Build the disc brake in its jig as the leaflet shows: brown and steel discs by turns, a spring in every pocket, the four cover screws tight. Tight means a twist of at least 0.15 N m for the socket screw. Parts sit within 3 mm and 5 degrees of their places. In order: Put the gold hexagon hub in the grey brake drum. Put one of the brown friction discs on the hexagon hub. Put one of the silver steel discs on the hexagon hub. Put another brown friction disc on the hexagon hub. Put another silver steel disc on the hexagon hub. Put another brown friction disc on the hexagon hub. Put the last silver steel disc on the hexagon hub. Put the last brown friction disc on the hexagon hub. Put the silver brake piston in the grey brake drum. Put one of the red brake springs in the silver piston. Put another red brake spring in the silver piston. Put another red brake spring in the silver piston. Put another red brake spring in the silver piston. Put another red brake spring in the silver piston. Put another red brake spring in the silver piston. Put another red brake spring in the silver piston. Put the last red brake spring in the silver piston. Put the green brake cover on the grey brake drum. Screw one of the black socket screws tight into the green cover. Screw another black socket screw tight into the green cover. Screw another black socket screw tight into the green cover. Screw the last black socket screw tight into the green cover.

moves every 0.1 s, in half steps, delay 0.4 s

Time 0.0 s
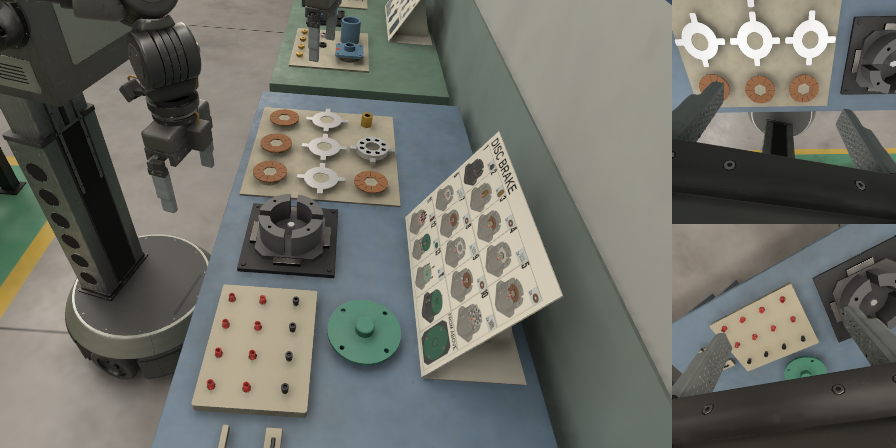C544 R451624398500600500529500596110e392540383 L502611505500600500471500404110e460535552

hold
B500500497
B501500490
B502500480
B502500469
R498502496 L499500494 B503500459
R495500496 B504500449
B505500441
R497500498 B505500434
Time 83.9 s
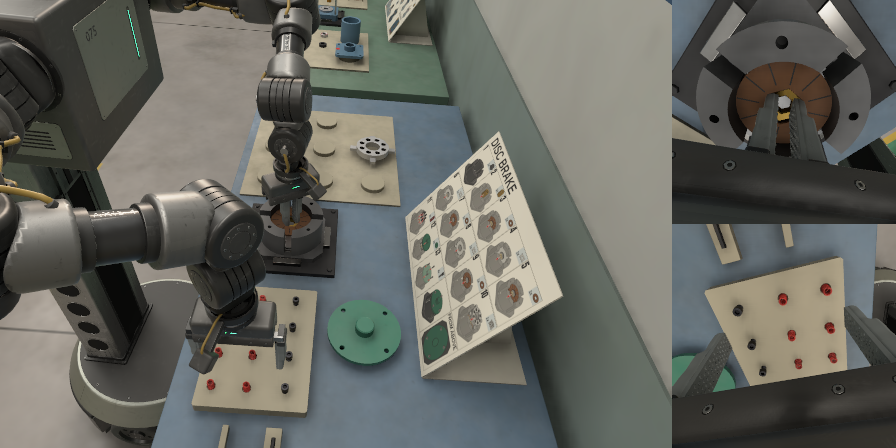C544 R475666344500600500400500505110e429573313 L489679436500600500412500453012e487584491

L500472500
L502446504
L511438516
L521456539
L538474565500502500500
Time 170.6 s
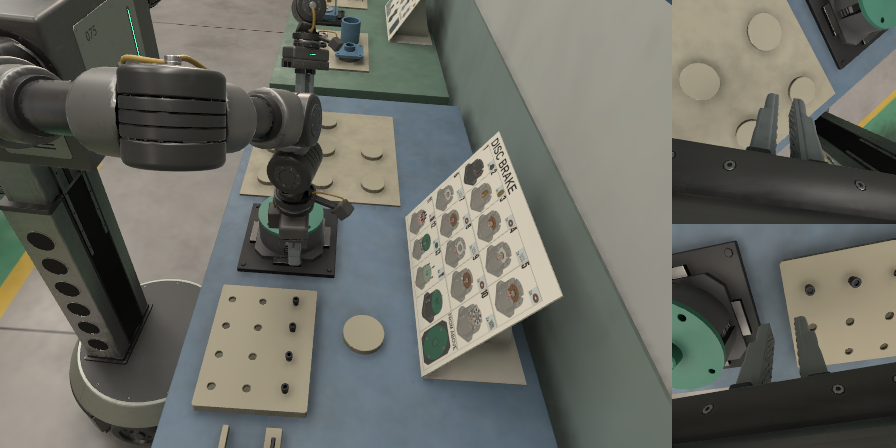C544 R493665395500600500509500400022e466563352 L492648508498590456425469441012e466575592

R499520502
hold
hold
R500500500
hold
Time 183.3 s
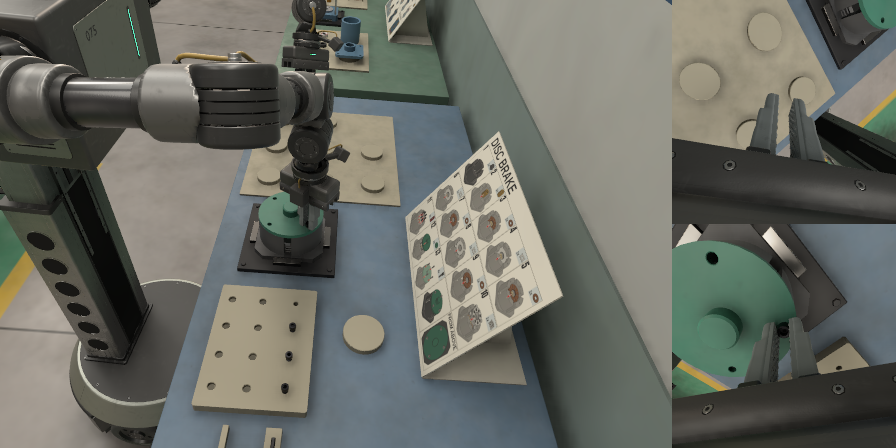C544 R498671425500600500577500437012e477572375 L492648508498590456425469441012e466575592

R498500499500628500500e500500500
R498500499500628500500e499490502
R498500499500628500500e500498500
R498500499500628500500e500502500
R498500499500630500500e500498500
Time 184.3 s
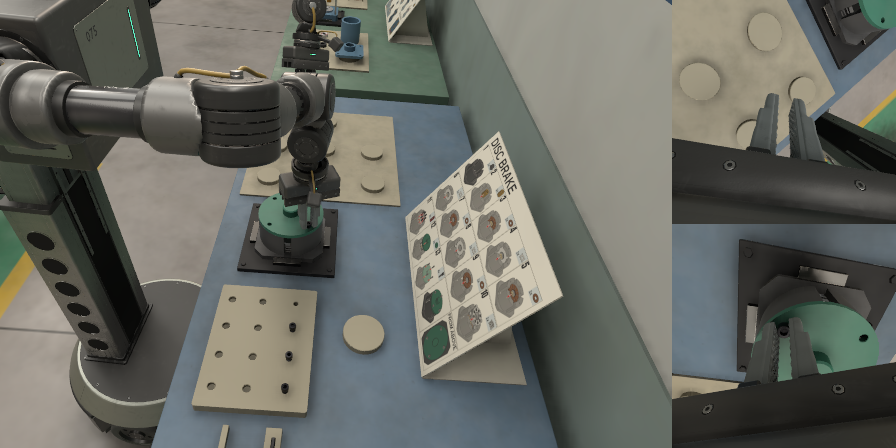C544 R498671425500600500403500477012e477577374 L492648508498590456425469441012e466576592

R498500499500628500500e500498500
R498502499500620500510
R498500499500580500507
hold
hold
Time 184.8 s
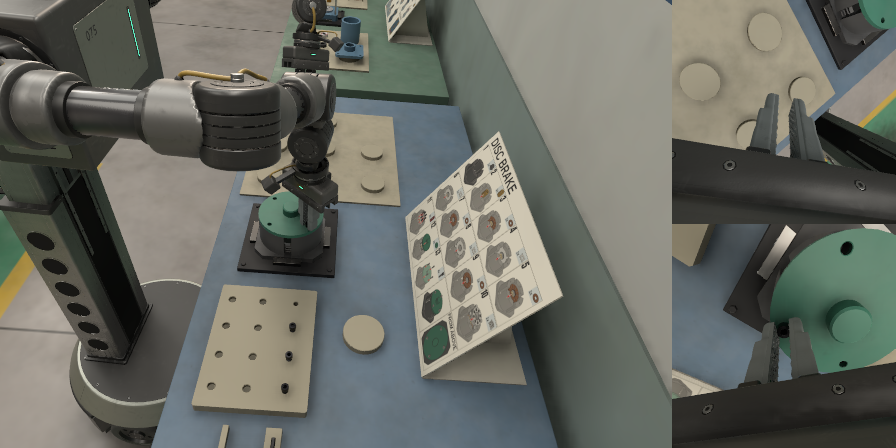C544 R499671425500600500436500577012e477578374 L492648508498590456425469441012e466575592

hold
hold
hold
R500500500500452500500e499486504
R500500500500402500500
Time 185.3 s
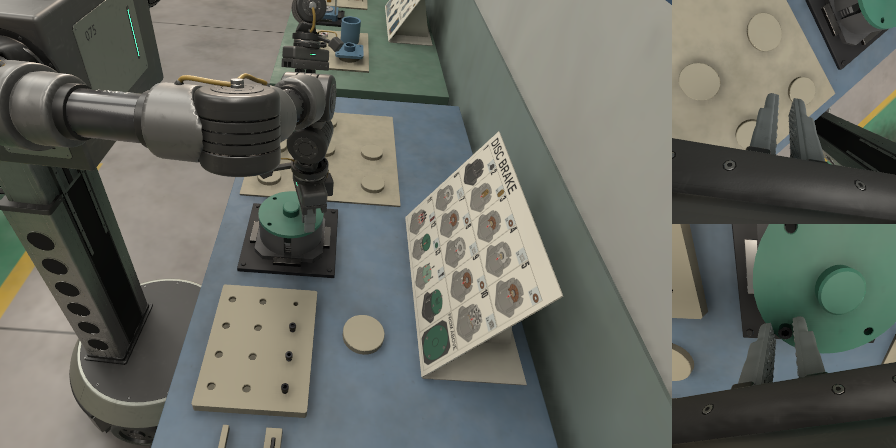C544 R498671425500600500477500597019e477579373 L492648507498590456425470441012e466575592

R500500500500374500500
R500498500500374500500e498472509
R500500500500372500500
R500500500500372500500
R498500499500372500500e497472510
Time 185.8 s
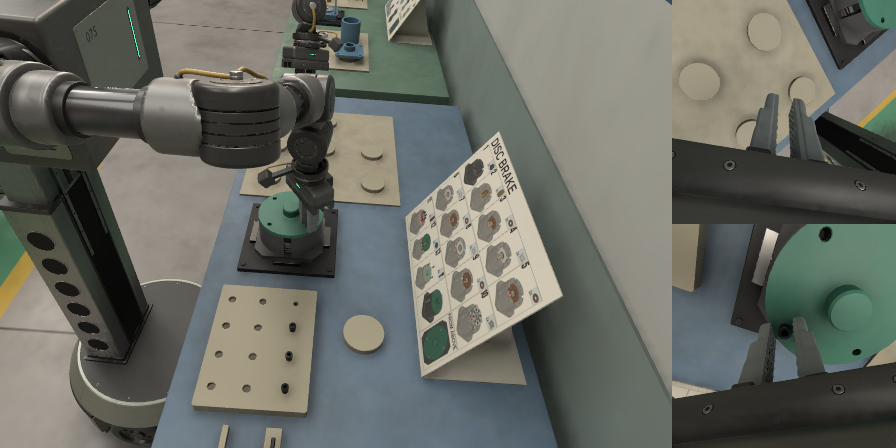C544 R498671425500600500439500579019e477577374 L492648507498590456425469441012e466576592

R498498499500372500500
R500498500500370500500
R500500500500372500500
R500500500500372500500e497470518
R500500500500372500500
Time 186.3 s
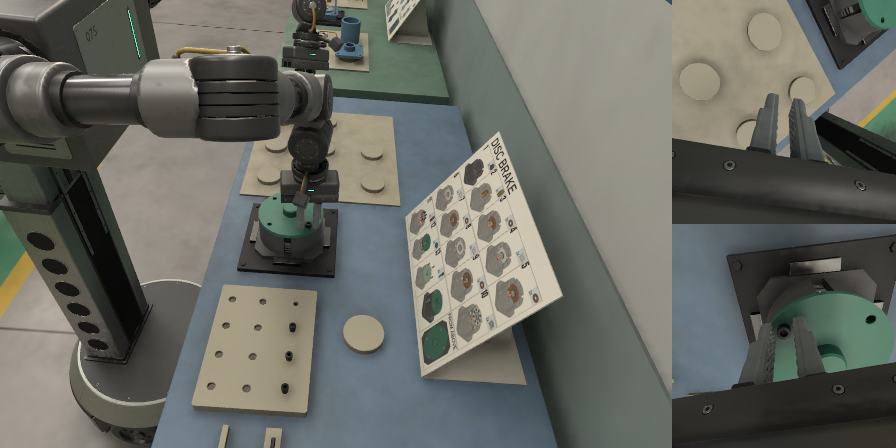C544 R499671425500600500402500481019e477571376 L492648508498590456425469441012e466576592

R500500500500372500500e499490507
R500500500500372500500
R498500499500370500500e501506496
R501498498501372498500
R500500500501372498500e499502492
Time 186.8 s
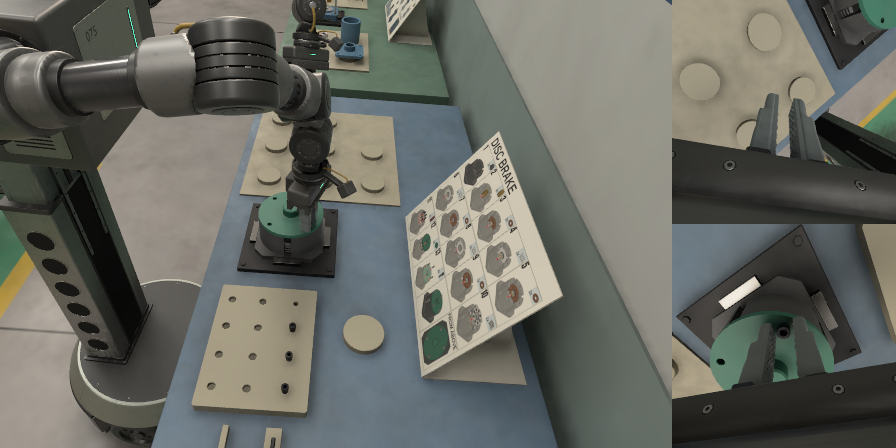C544 R498671425500600500473500404019e476564381 L492648508498590456425470441012e466575592

R500498500500372500500
R497500500500372500500e501506498
R500500500500372500500
R500502500500372500500e501506496
R501500498500372500500
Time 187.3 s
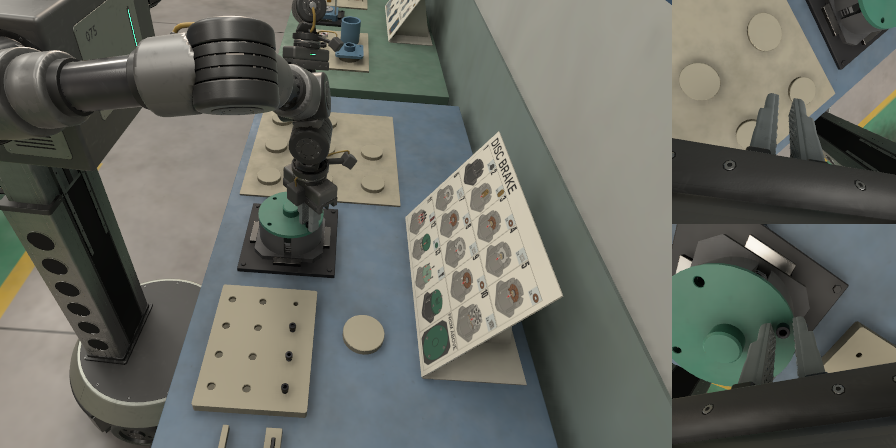C544 R499671425500600500574500433019e476564380 L492648508498590456425469441012e466575592

R500500500500372500500e501506496
R500498500500380500481
R498500499500420500500
hold
hold
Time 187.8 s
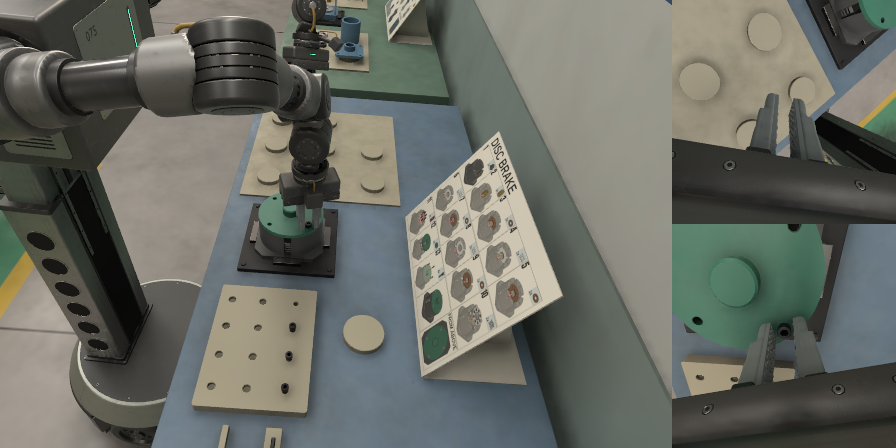C544 R499671425500600500593500537019e476564381 L492648508498590456425469441012e466575592

hold
hold
R498500499500550500500
R498500499500598500500
R498500499500626500500
R500500500500626500500
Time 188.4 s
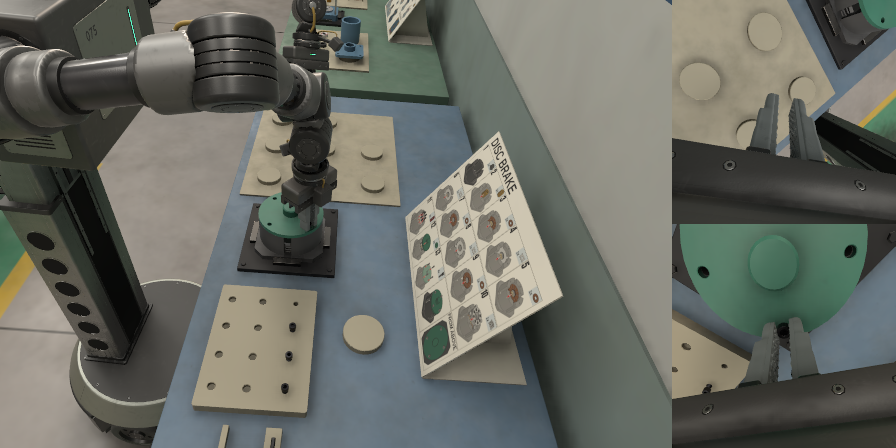C544 R499671425500600500567500574012e476563381 L492648508498590456425469441012e466575592

R500500500500628500500
R500500500500628500500
R500500500500628500500
R500500500500630500500
R500500500500628500500e501522488
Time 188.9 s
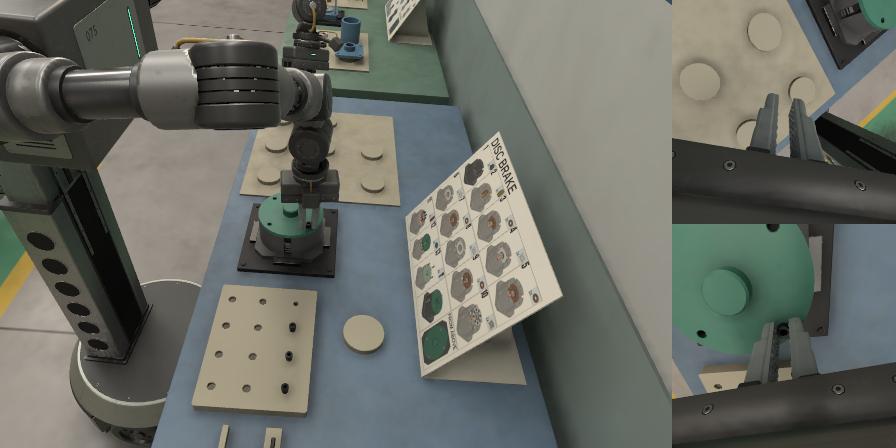C544 R499671425500600500600500497012e477568378 L492648508498590456425469441012e466575592

R500500500500628500500
R500500500500628500500
R500500500500628500500e500504497
R498500499500628500500e499494502
R498500499500628500500e499490502
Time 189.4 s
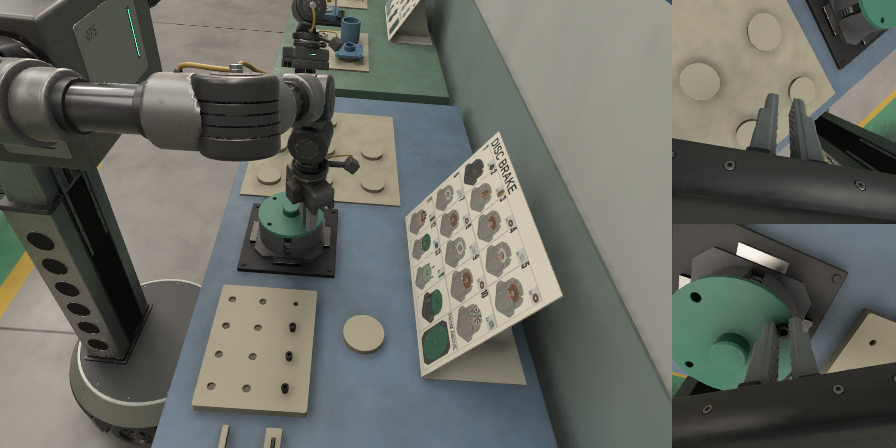C544 R498671425500600500542500409012e477575374 L492648508498590456425470441012e466575592

R498500499500628500500e500498500
R498500499500628500500
R498500499500628500500e500500500
R498500499500628500500
R498500499500628500500e500500500
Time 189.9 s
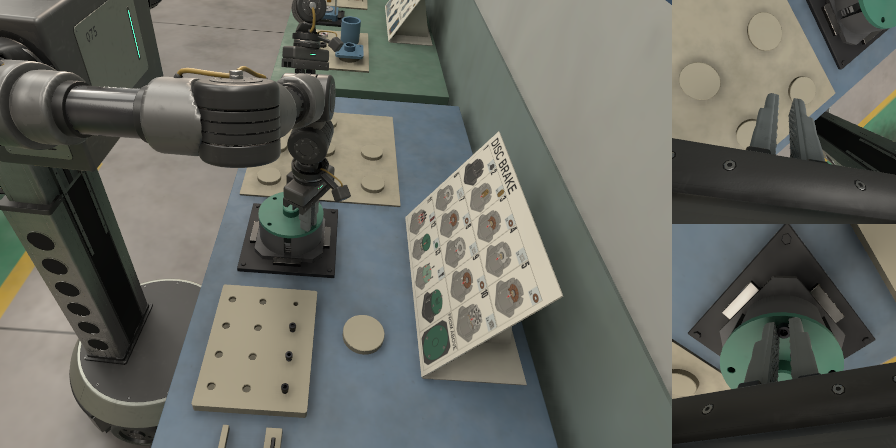C544 R498671425500600500437500422012e477577374 L492648508498590456425469441012e466576592

R498500499500628500500e500496500
R498500499500628500500
R498500499500628500500e500498500
R498500499502626501500e498496499
R498500499502618501510
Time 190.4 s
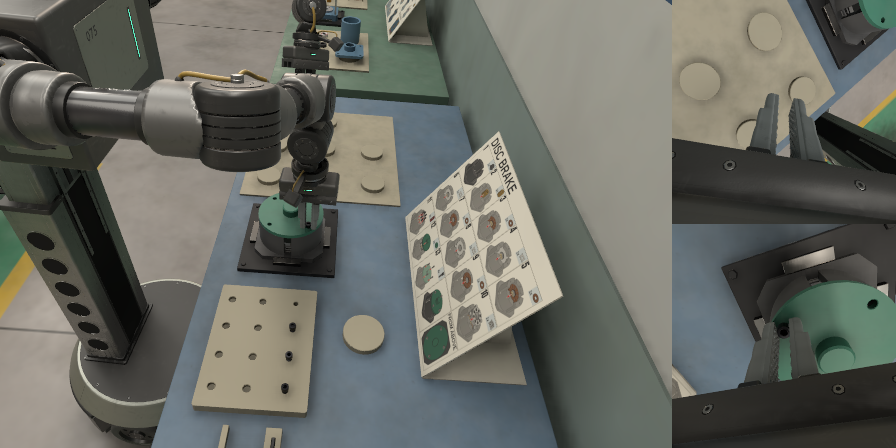C544 R499671425500600500402500522012e477578373 L492648508498590456425469441012e466575592

R498500499500578500507
R498500499500534500500
hold
hold
hold
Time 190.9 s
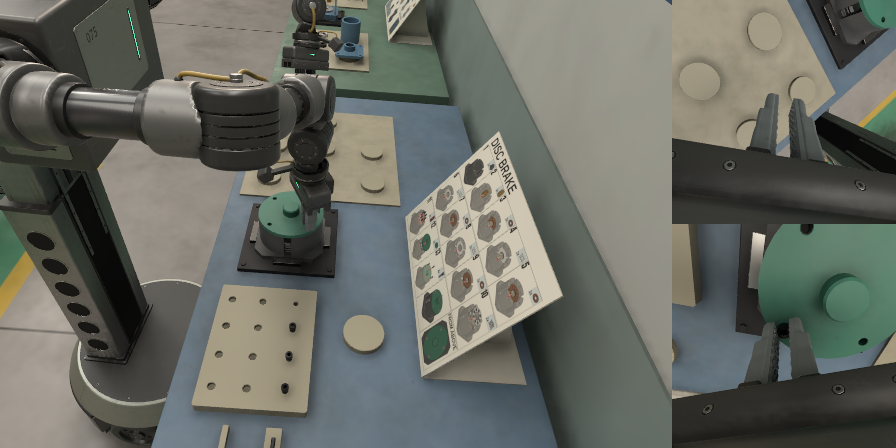C544 R499671425500600500471500596012e477578373 L492648508498590456425469441012e466576592

hold
hold
R500500500500452500500
R500498500500402500500e499478507
R500498500500374500500
R500498500500370500500
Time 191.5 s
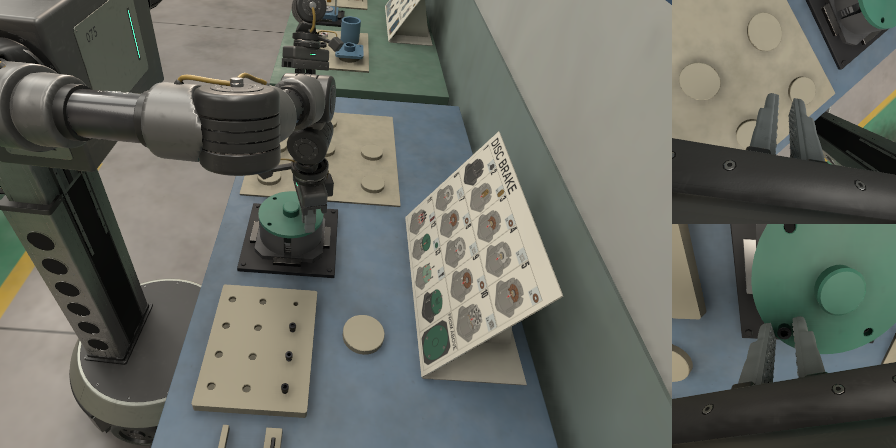C544 R498671425500600500477500597019e477579373 L492648508498590456425469441012e466576592

R499500502500370500500e499474512
R500500500500372500500
R500500500500372500500
R500500500500372500500e499476514
R498498499500372500500
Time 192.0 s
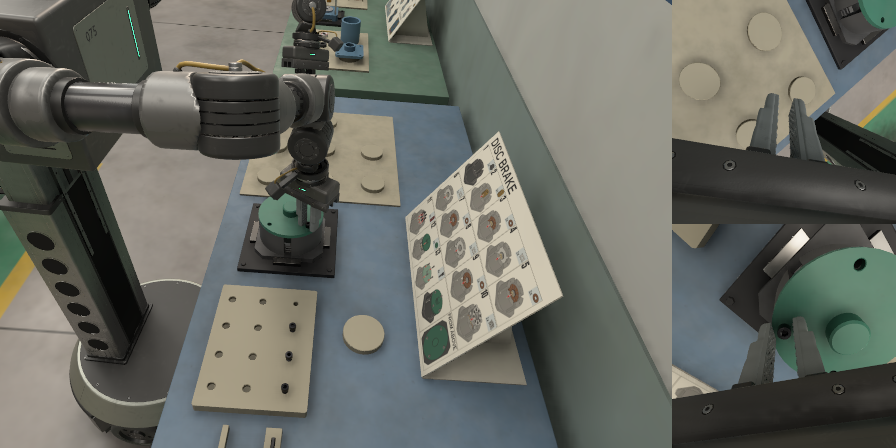C544 R498671425500600500411500546019e477575374 L492648508498590456425469441012e466576592

R500498500501372498500
R500500500501372498500e496472515
R500500500500372500500
R500498500500370500500e498488509
R500500500500372500500
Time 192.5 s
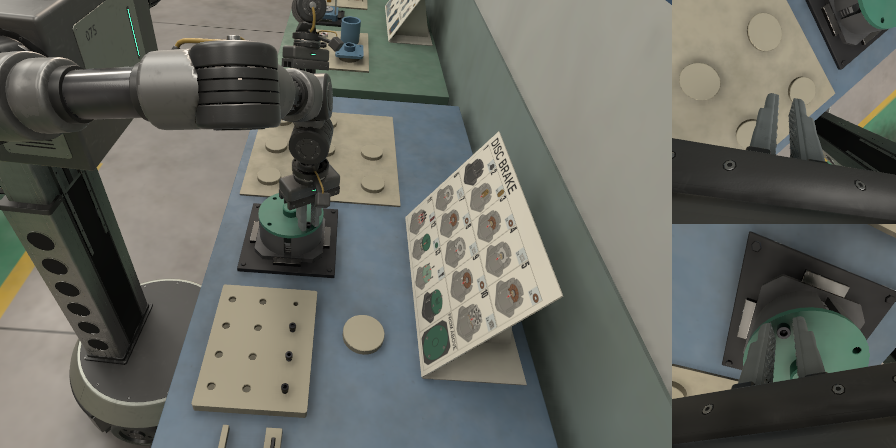C544 R498671425500600500420500441019e477568378 L492648508498590456425470441012e466575592

R501500498500374500500e501506496
R501500498500372500500
R498500499500372500500e501506496
R500498500501372498500
R499500502501372498500e500500497
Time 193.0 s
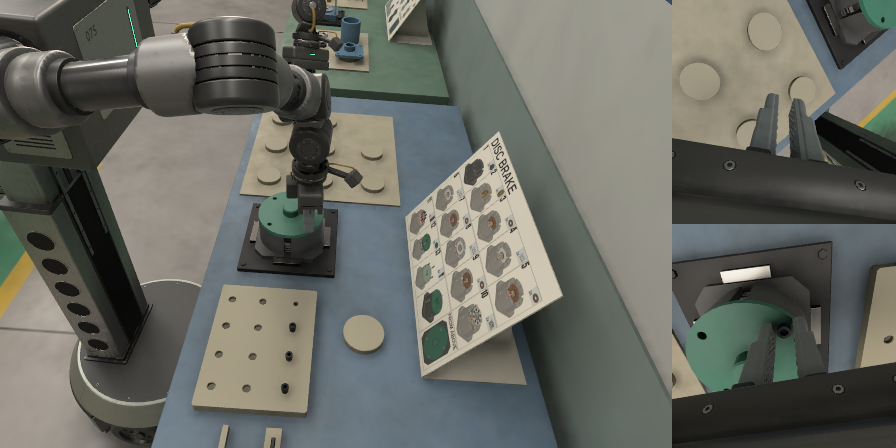C544 R498671425500600500517500401019e476564381 L492648508498590456425469441012e466575592

R500500500500372500500
R498502499500370500500e501506498
R500498500500372500500
R498500499500372500500e501506493
R500498500500380500481
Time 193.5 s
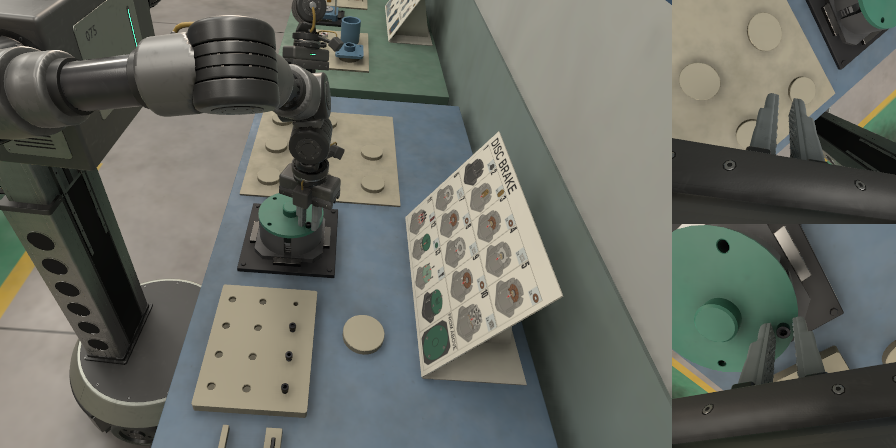C544 R499671425500600500596500472019e476564381 L492648508498590456425469441012e466575592

R498502499500420500500e500502497
R500498500500466500500
R498500499500494500500
hold
hold
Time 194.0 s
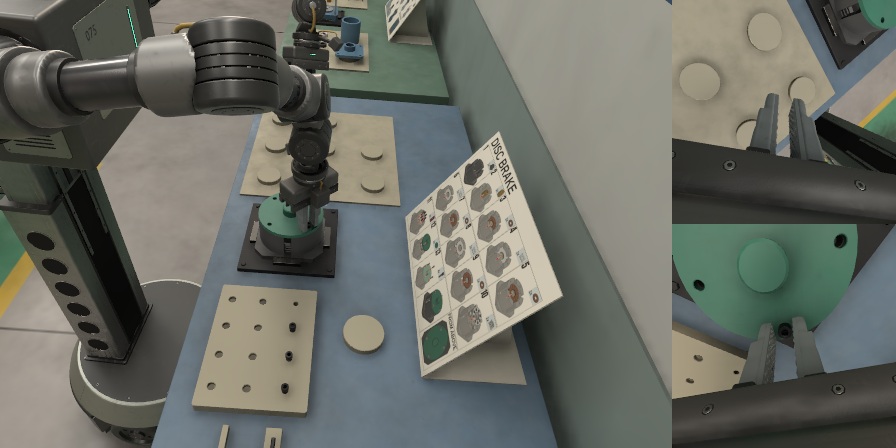C544 R499671425500600500571500570013e476564380 L492648508498590456425470441012e466575592

R498500499500550500500
R498500499500598500500
R498500499500628500500
R498500499500628500500
R498500499500626500500
R500500500500628500500
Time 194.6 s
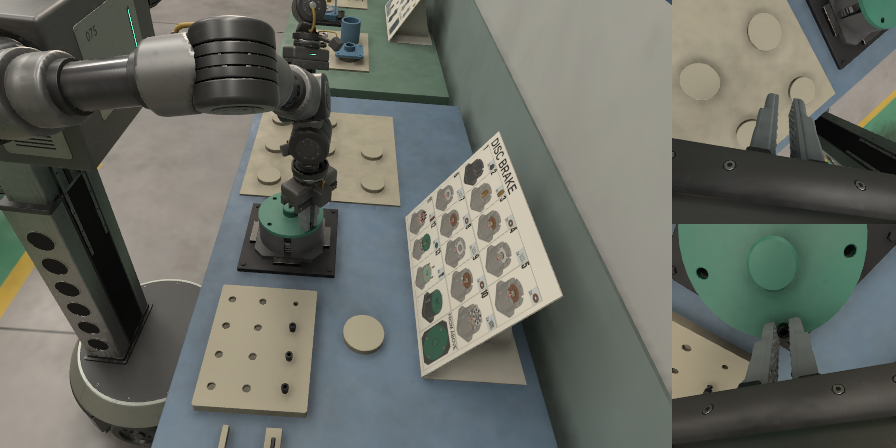C544 R499671425500600500573500568012e476564380 L492648508498590456425469441012e466575592

R500500500500630500500e501520488
R498500499502630501500
R498500499500628500500
R498500499500628500500
R498500499500626500500
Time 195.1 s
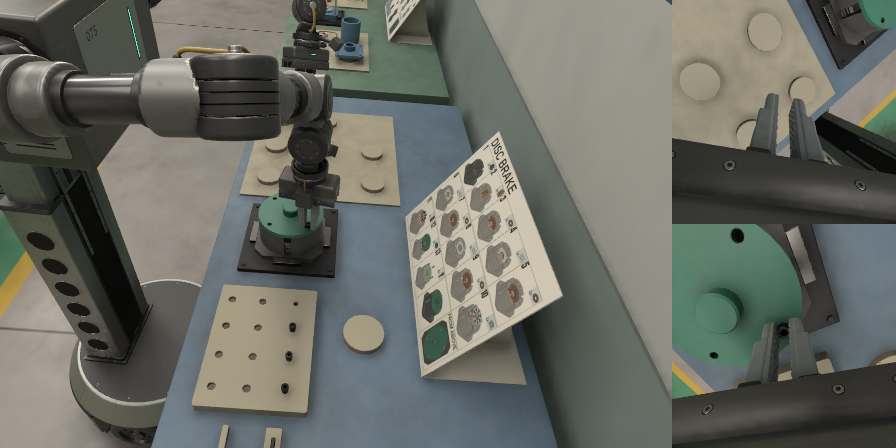C544 R498671425500600500594500466012e477572376 L492648508498590456425469441012e466575592

R498500499500628500500e500502500
R498500499500628500500
R498500499500630500500e500496500
R498500499500630500500e500496500
R498500499500628500500
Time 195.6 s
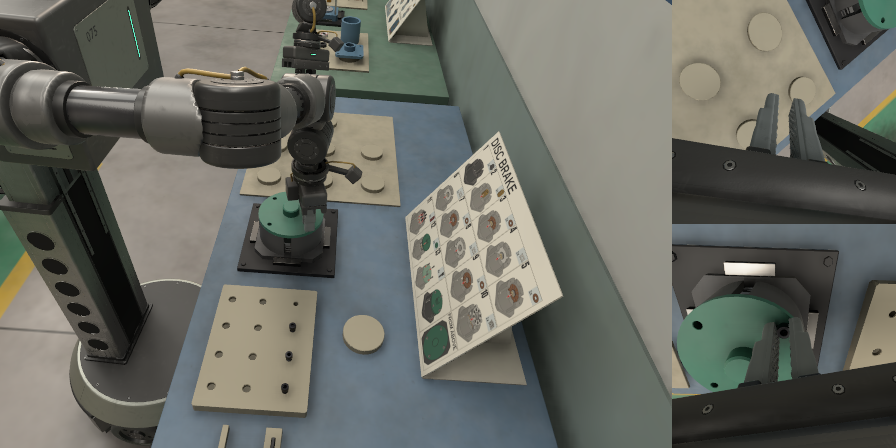C544 R498671425500600500510500401012e477578374 L492648508498590456425469441012e466576592

R498500499500626500500e500498500
R498500499502628501500e500502500
R498500499500630500500e500496500
R498500499500630500500e500500500
R498500499500626500500
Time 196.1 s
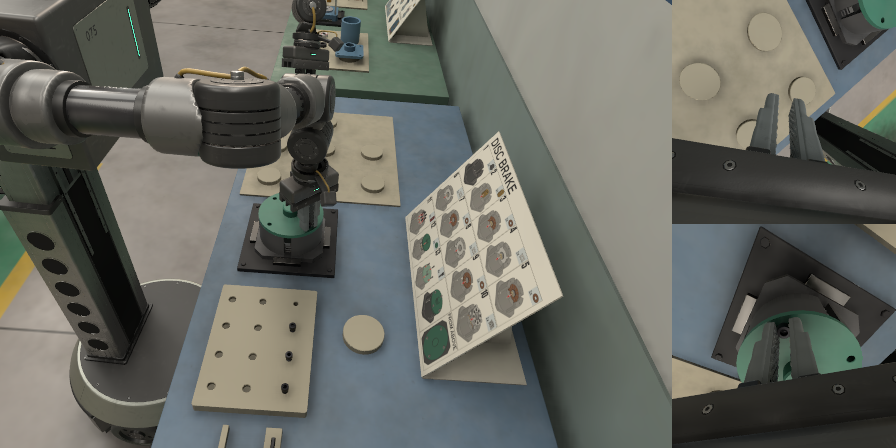C544 R498671425500600500415500447012e477578374 L492648508498590456425469441012e466575592

R498500499500628500500e500500500
R498500499500628500500e500498500
R498500499500622500510
R498500499500580500507
hold
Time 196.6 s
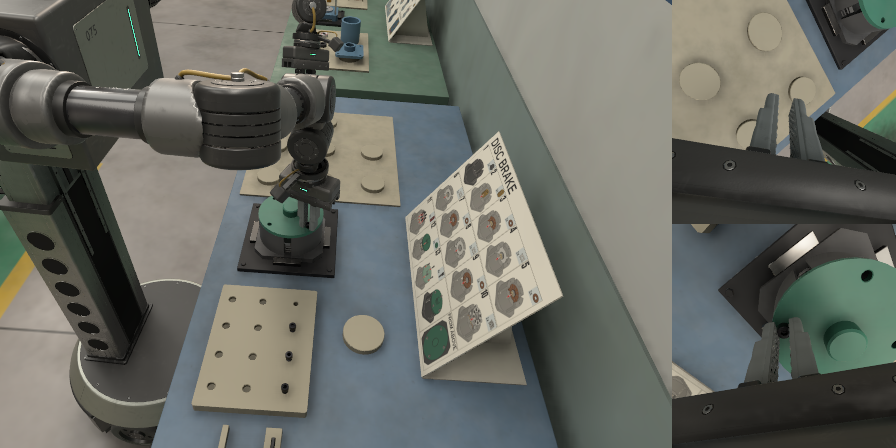C544 R499671425500600500415500552012e477578373 L492648508498590456425469441012e466575592

hold
hold
hold
hold
hold
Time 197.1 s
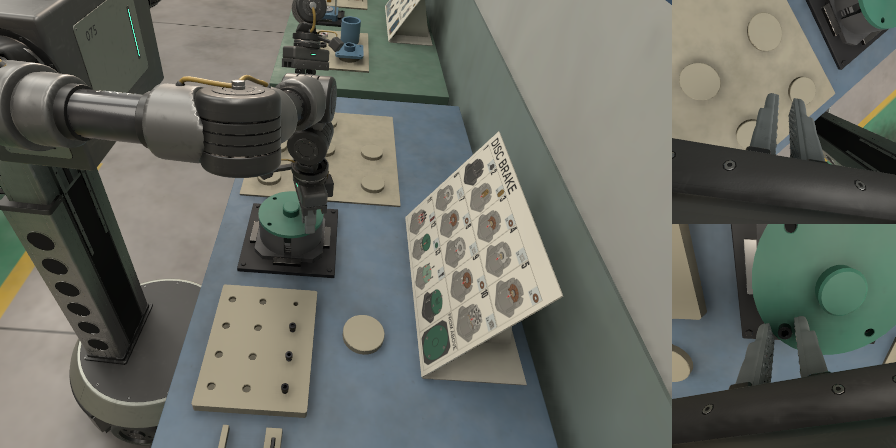C544 R498672425500600500478500597021e477580373 L492648507498590456425469441012e466575592

R500500500500454500500e499484504
R500500500500408500500
R500498500500380500500
R500498500500378500500
R500500500500376500500e498472509
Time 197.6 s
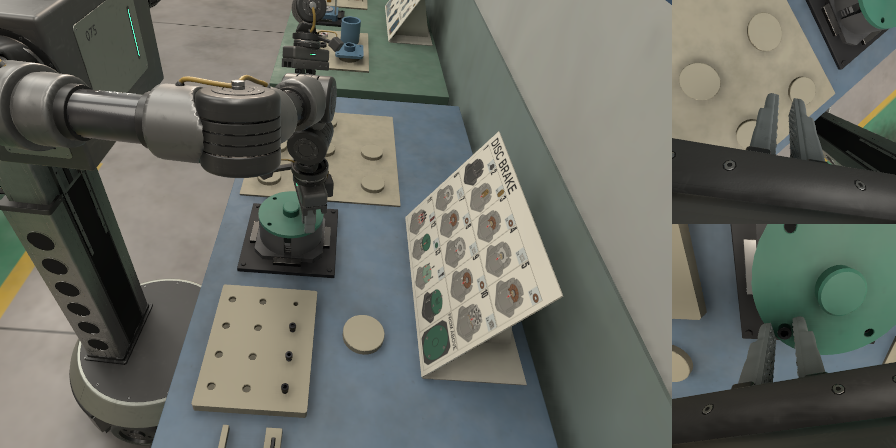C544 R498672425500600500476500597019e477580373 L492648508498590456425469441012e466575592

R498500499500378500500
R500498500500380500500
R500500500500380500500e499476512
R500500500500380500500
R498500499500378500500
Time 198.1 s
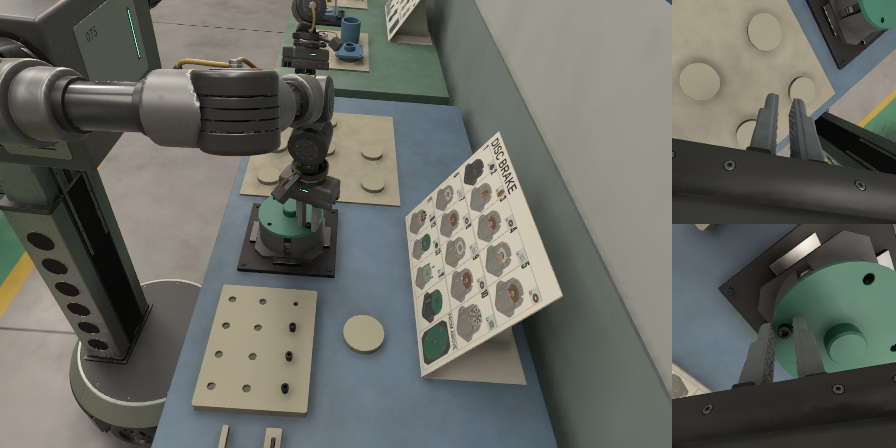C544 R499672425500600500404500530019e477574375 L492648508498590456425469441012e466576592

R500500500500378500500e498476516
R500500500500378500500
R500498500500378500500
R498498499500378500500e499494504
R500498500501378498500
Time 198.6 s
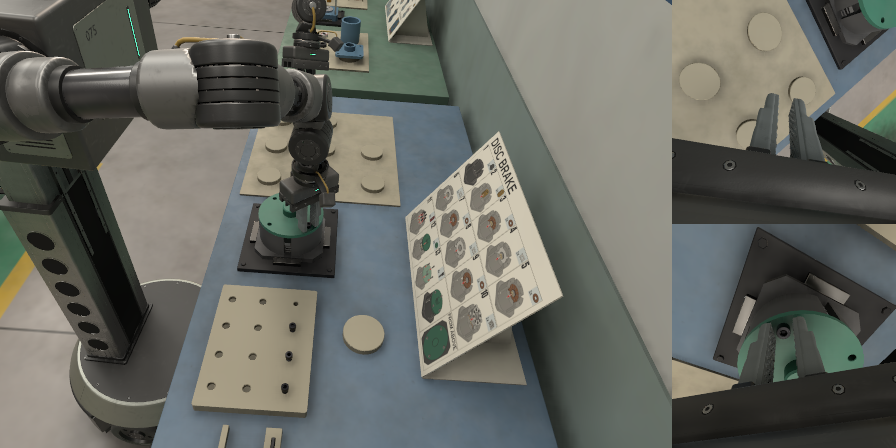C544 R498672425500600500426500432019e477568378 L492648508498590456425469441012e466575592

R500500500501380498500e500504497
R500500500500380500500
R498500499500380500500e501506498
R500498500500378500500
R500500500500378500500e501506496
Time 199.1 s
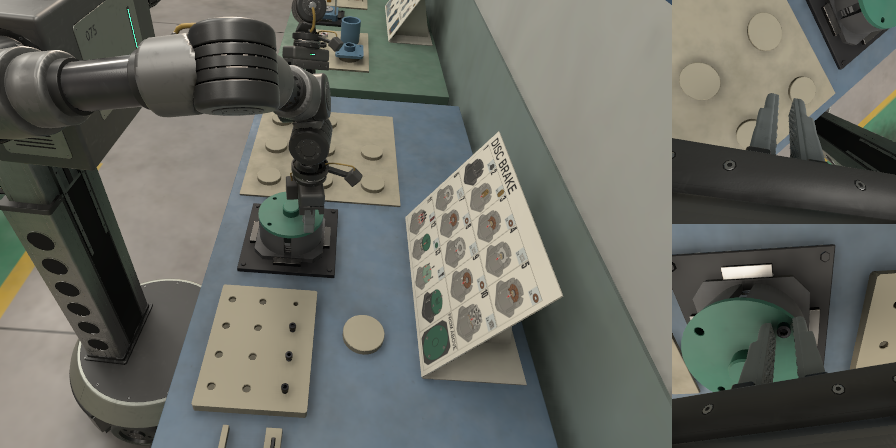C544 R498671425500600500523500403019e476564381 L492648508498590456425469441012e466575592

R500500500500378500500
R500502500500378500500e501506496
R500500500500378500500
R498500499500386500481
R500498500500424500500
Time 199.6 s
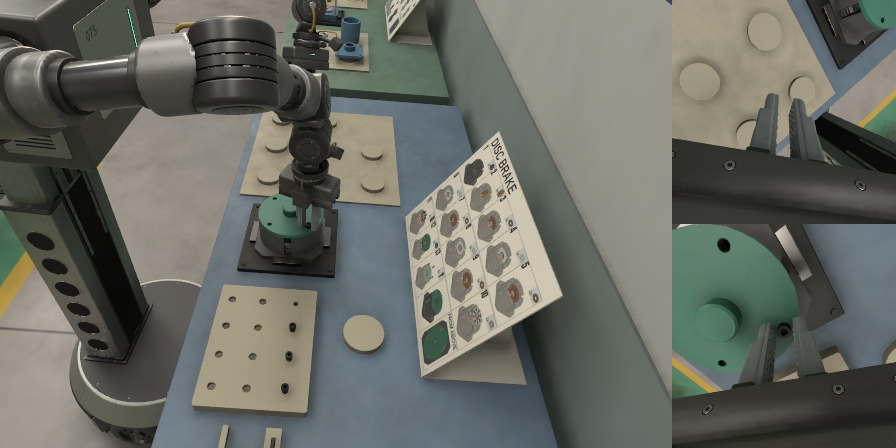C544 R498671425500600500596500471019e476564381 L492648508498590456425469441012e466575592

hold
hold
hold
hold
hold
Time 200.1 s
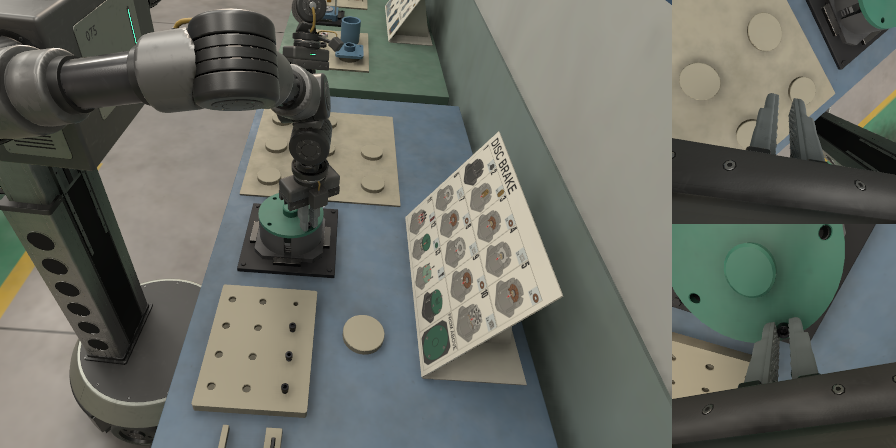C544 R499672425500600500584500554012e476563382 L492648508498590456425469441012e466575592

hold
R498500499500546500500
R498500499500594500500
R498500499500622500500
R500500500500622500500
R500500500500622500500
R500500500500622500500
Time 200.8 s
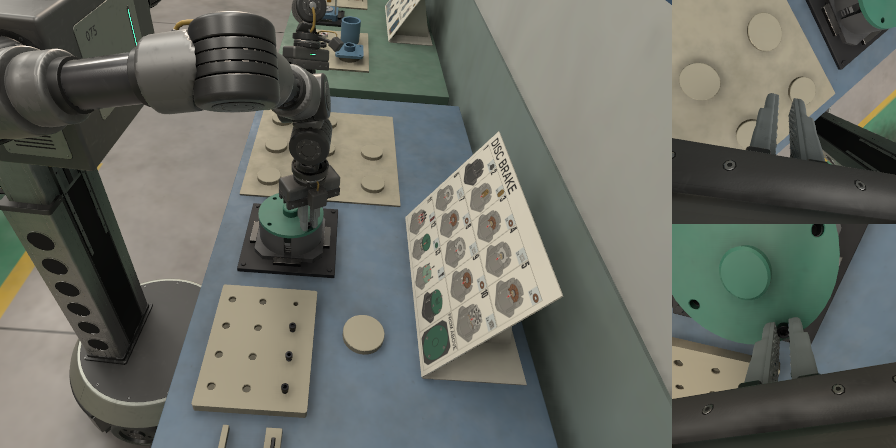C544 R499672425500600500593500536011e476563382 L492648508498590456425469441012e466575592

R500500500501622498500
R500500500501622498500e501522486
R500500500500622500500
R500500500500622500500
R500500500500624500500
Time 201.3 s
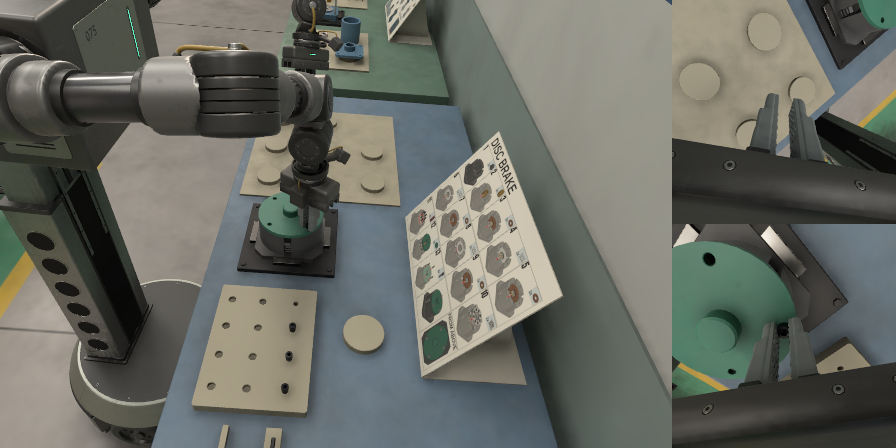C544 R498672425500600500577500436011e477570377 L492648508498590456425469441012e466575592

R500500500500622500500e500518490
R500500500500622500500e500504497
R500500500500622500500e500500497
R501500498500622500500
R501500498500622500500e500498500
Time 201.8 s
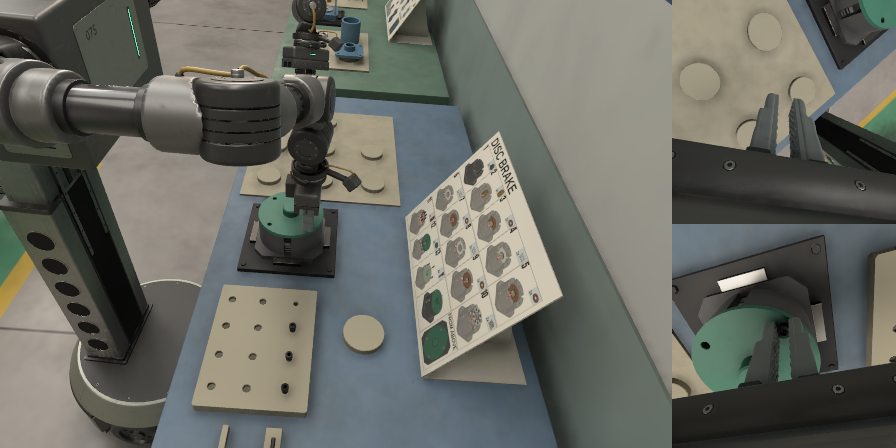C544 R498672425500600500482500402011e477577374 L492648508498590456425469441012e466575592

R500500497500622500500e499492502
R500500497500620500500e498496499
R500500497500622500500e500500500
R500500497500622500500
R498500499500624500500e500496503
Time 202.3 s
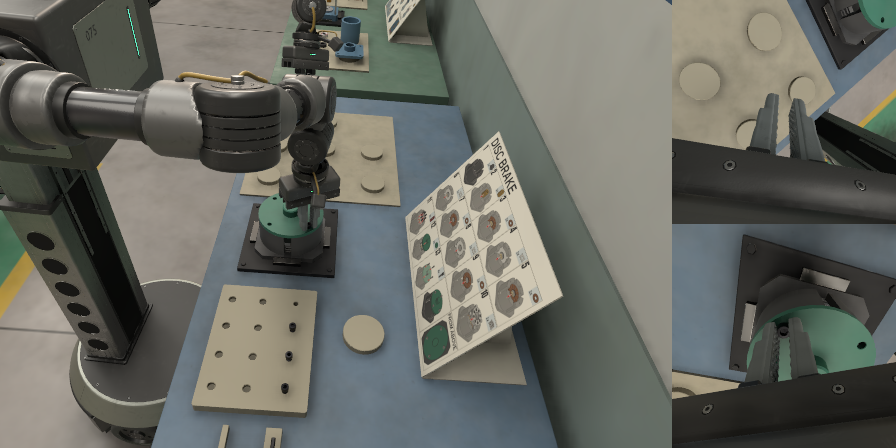C544 R498672425500600500405500467011e477578373 L492648508498590456425470441012e466575592

R498498499500624500500e499492504
R498498499500624500500
R498498499500614500510
R498500499500576500507
R500500500500534500500
